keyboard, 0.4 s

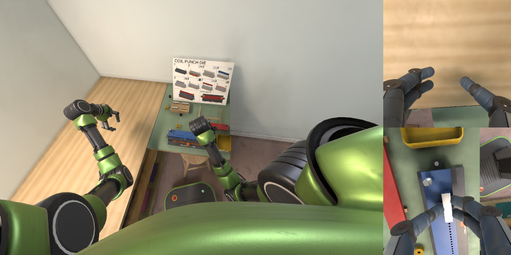R 57 704 340, 4 100 -6, -16 -5 -99, 8, tips 0 -12 145, 12 13 147, -12 13 146. L -465 664 404, 0 100 0, 31 0 95, 40, tips 0 29 145, 12 -28 147, -12 -29 146. Base. Head -12 60. Camera 790, 0 87 50, 100 0 0

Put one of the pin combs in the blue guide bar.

R> f1 x8 thumb 0 -4 2 index 0 4 2 middle 0 3 1 L> x1
